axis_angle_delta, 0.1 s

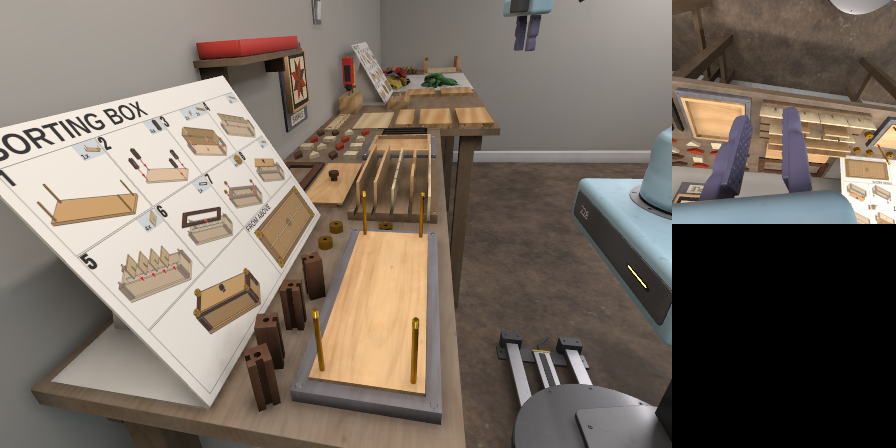R 247 -333 251, -1 0 -100, -37 93 0, 28. Base. Camera 443 574 297, 23 -86 -46, -97 -22 -7

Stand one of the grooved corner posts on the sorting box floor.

position: 5.4 3.6 -1.0; rotation: 0.00 -0.04 1.00 8.0
base: 0.0 0.0 0.0
